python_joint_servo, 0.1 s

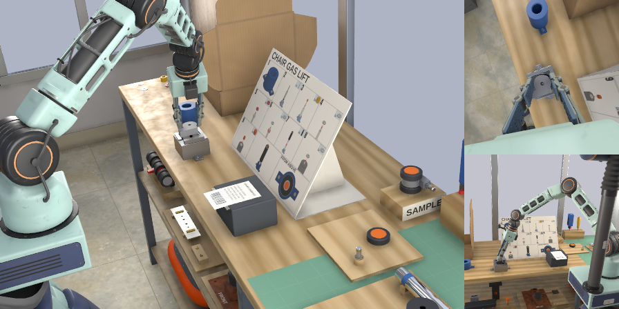R joints -17 50 34 88 -18 34 -34, 472 457 879, 3 36 -93, 100 -10 0, 40. Torso joints 345. Base. Camera 45 -1158 1668, 28 83 -48, 93 -36 -8
arm.servo_j([-0.294, 0.874, 0.594, 1.529, -0.309, 0.586, -0.594])
arm.gripper.move(0.040)
torso.move(0.345)
base.move(0.000, 0.000, 0.000)

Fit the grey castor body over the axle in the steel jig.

arm.servo_j([-0.299, 0.890, 0.585, 1.532, -0.315, 0.566, -0.593])
arm.gripper.move(0.031)
